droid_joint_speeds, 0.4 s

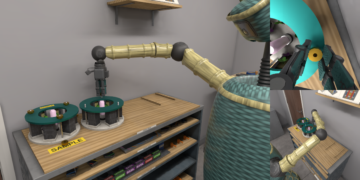R joints 117 25 71 79 -65 -88 -164, 848 -72 1033, 0 0 -100, 54 -84 0, 27. Torso joints 510. Base. Camera 46 690 1362, 56 -78 -28, -81 -59 0

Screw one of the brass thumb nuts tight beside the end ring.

[-0.01, 0.00, -0.01, 0.00, 0.00, 0.01, 0.00, 0.85, 0.000, 0.000, 0.000, 0.000]
